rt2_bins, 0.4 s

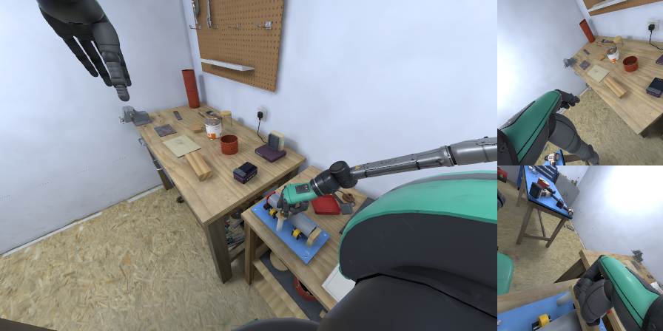R 307 -327 140, 9 14 -99, 53 83 17, 0, tips 21 44 80, 18 46 124, 7 44 74, -10 40 66, -22 39 60. L 497 -8 544, 0 0 -100, -100 0 0, 96, tips 15 12 123, 21 -106 124, 4 -106 125, -13 -107 122, -28 -104 102. Base. Head -30 38. Camera 79 -44 625, 68 -39 -62, -50 -87 0

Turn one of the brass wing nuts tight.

0 154 129 127 128 128 128 255 128 128 128 128 126 127 128 128 128 128 128 128 128 128 128 128 128 128 128 128 128 0 128 128 128 128 128 128 128 128 128 128 128 128 128 128 128 128 128 128 128 128
